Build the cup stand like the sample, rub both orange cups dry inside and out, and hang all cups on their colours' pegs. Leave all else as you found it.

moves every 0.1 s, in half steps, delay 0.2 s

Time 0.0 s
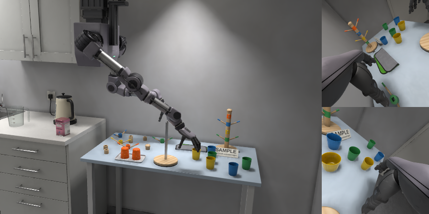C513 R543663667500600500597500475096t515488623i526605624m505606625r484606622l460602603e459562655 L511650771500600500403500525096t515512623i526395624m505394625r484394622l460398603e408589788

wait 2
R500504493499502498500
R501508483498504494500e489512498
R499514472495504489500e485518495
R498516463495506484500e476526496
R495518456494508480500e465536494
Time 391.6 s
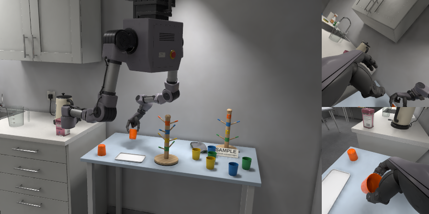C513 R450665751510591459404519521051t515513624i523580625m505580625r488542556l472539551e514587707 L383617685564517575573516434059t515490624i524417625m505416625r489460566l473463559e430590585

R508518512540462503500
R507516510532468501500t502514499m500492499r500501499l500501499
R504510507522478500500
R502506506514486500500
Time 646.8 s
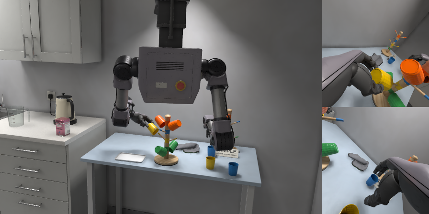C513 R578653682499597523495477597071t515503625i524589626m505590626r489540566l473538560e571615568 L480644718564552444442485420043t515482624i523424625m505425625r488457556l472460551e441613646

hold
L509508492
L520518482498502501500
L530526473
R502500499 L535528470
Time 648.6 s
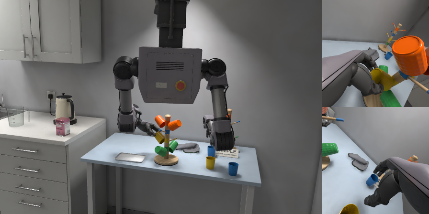C513 R578653682499597523495477597073t515503625i524591626m505591626r489540566l473538560e571615567 L493656707564551443441484421044t515483624i523424625m505425625r488457556l472460551e451619635

Lt500501500i500499500m500499500
Li500498500m500499500
Lt500505500i500495500m500494500
Lt500508500i501492500m500491500r500502505l500501504
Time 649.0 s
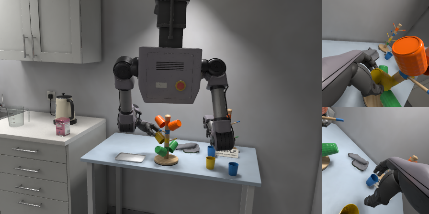C513 R578653682499597523495477597073t515503625i525591626m505591626r489540566l473538560e571615567 L493656707564551443441484421047t515485624i523422625m505423625r488457556l472460551e451619635

Li501493500m500491500r500501505l501503505
Lm500495500r500500507l501502506
Lr500501506l500501505
hold
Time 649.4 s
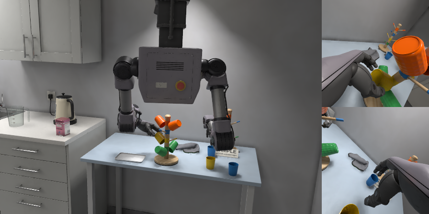C513 R578653682499597523495477597073t515503625i525591626m505591626r489540566l473538560e571615567 L493656707564551443441484421063t515492624i524415625m505414625r488459561l473462555e451619635

R499506496497500499500 L494494506r500501503l500500502
R500516488494500499500 L485486517502500499500l500500501
R500524478490498499500 L475474531506502498500
R500532471486498500500 L473462539512506497500
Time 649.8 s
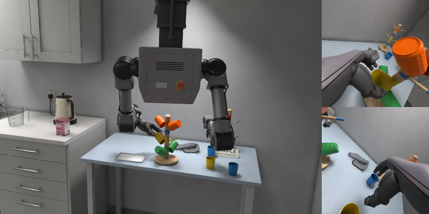C513 R578655681499598521495479598073t515503625i525591626m505591626r489540566l473538560e571615567 L492654708564551443441485421064t515493624i524414625m505414625r489460566l473462559e450618637

R501536466483498499500 L479452545524510496500
R500538464481498500500 L489446545534516494500
R502536463481498500500 L497442543543520493500
R503530467484498498500 L507438541552522492500
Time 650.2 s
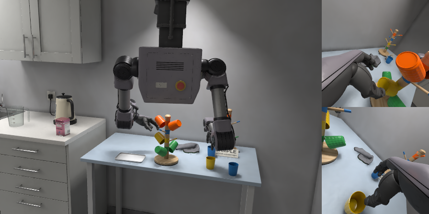C513 R578662674499599510493490599073t515503625i525591626m505591626r489540566l473538560e572614565 L487645717561559447435499424064t515493624i524414625m505414625r489460566l473462559e446615644

R503522475487498499500 L510438534555522493500
R500516481 L512442526557522492500
R501508490494500499500 L511446517557522492500
R499504496497500499500 L511450510558522493500
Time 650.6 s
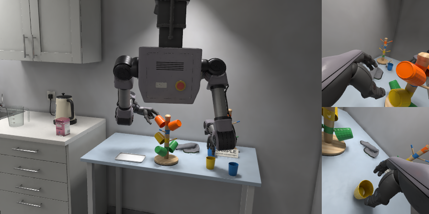C513 R579667668500600501492499600073t515503625i525591626m505591626r489540566l473538560e573613563 L489633725558573463425529441064t515493624i524414625m505414625r489460566l473462559e446612650

L511454502556522495500
L511458498555522493500
L508462490555520493500
L503464486556518495500
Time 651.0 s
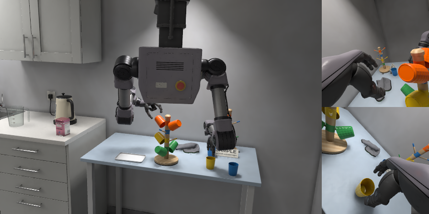C513 R579667667500600500492500600073t515503625i525591626m505591626r489540566l473538560e572613564 L491624727557581487420552471064t515493624i524414625m505414625r489460566l473462559e446612650

L501464480558520493500
L501466476558520493500
L498468471558518493500
L496470464557518492500
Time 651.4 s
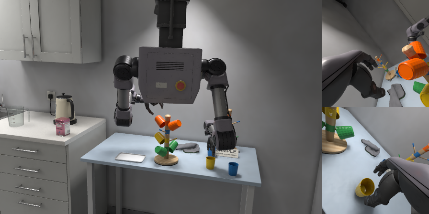C513 R578667668500600500492500600073t515503625i525591626m505591626r489540566l473538560e572613564 L492616724560579513420560506064t515493624i524414625m505414625r489460566l473462559e444614645

L493472459555520493500
L491474456556520495500
L491474449557520492500
L489474443557520492500
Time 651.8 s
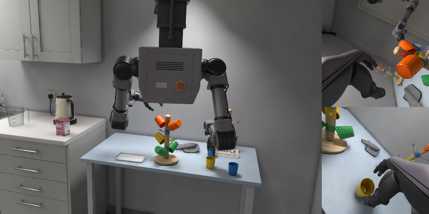C513 R578667668500600500492500600073t515503625i525591626m505591626r489540566l473538560e572613564 L490609717566566535426554540064t515493624i524414625m505414625r489460566l473462559e438617638

L487472437556520490500
L486470430556522490500
L486474428551524491500
L488476434544522491500
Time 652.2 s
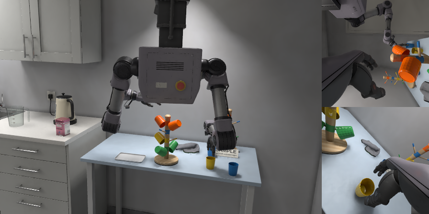C513 R579667668500600500492500600073t515503625i525591626m505591626r489540566l473538560e572613564 L488602704576544548436535569064t515493624i524414625m505414625r489460566l473462559e426617627

R500500500 L491480446535518492500
L493486464522512493500
L496492479511508495500
hold
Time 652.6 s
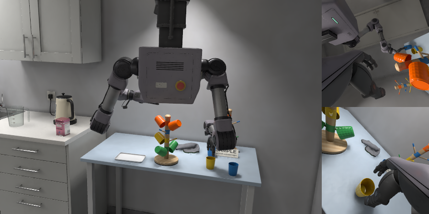C513 R578668667500600500492500600073t515503625i525591626m505591626r489540566l473538560e572613563 L487598692584528547447518583064t515493624i524414625m505414625r489460566l473462559e415615620

L499500498502502499500
hold
L500500500
hold
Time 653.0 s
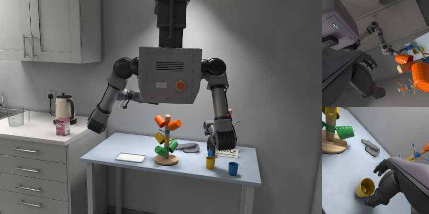C513 R578667667500600500492500600073t515503625i525591626m505591626r489540566l473538560e572613563 L486597691585526546449517584064t515493624i524414625m505414625r489460566l473462559e414614619

hold
R501518502t500502500i500497500m500498500
R501538504i500499500m500499500
R501550504t500507500i500497500m500496499r500500498l500500498
R499548503t500501500i500499500m500499500r500499500l500501500
R501538502t500502500i500498500m500498500r500499500l500501500
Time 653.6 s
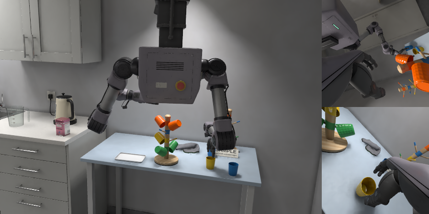C513 R579673668500600500492500600071t515504625i524590626m505590626r489540566l473538560e571614565 L486597691585526546449517584064t515493624i524414625m505414625r489460566l473462559e414614619

R500524500t500498500i500499500m500501500r500500501l500500501
R500512500
hold
hold
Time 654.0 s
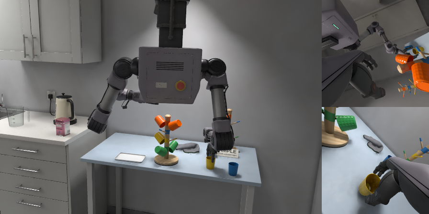C513 R579680668500600500492500600067t515506625i524588626m505588625r489540566l473538559e570614566 L486597691585526546449517584064t515493624i524414625m505414625r489460566l473462559e414614619

hold
Rt500502500i500497500m500496500
R500502500t500504500i500496500m500495500
R500504500i500496500m500495500
R498504501t500503500i500495500m500495500
Rt500503500i500495500m500495500
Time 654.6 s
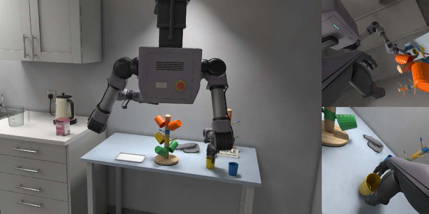C513 R579680668500600500492500600062t515508625i524585626m505585625r489540566l473538559e570614566 L486597691585526546449517584064t515493624i524414625m505414625r489460566l473462559e414614619

R500502500t500503500i500495500m500495500
Rt500504500i500495500m500495500
Ri500495500m500495500
Rt500501500i500499500m500499500
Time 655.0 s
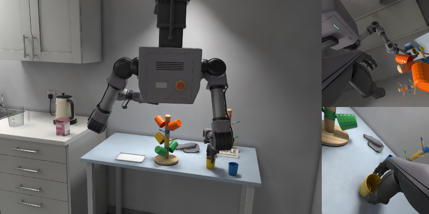C513 R578681668500600500492500600054t515511625i523580626m505580625r489540566l473538559e570614566 L486597691585526546449517584064t515493624i524414625m505414625r489460566l473462559e414614619

Rt500506500i500499500m500499500r500500499l500500499
Rt500511499i500497499m500497499r500500497l500500497
Rt500513499i500495499m500496499
Rt501511499m500495499r500500497
Rt501512499i499493500m500493499r500500497l500500498
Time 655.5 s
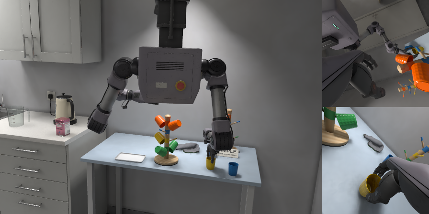C513 R579681668500600500492500600051t515512625i523578625m505579625r489540564l473538557e570614566 L486597691585526546449517584064t515493624i524414625m505414625r489460566l473462559e414614619

Rl500500498
R500494500r500500497l500500498 Lt500501500i500498500m500498500
R498472501498500501500r500501497l500500498 Lt500503500i500496500m500497500
R495446503498502504500
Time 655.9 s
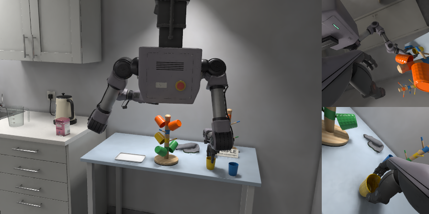C513 R578680668500600500492500600051t515512625i523578626m505578625r489540561l473538555e570614566 L486597691585526546449517584064t515493624i524414625m505414625r489460566l473462559e414614619

R486428511499504513500r500501497l500501498 Li500498500
R473420517495506522500
R455418527493508533500
R442422533488510541500r500501499l500501498
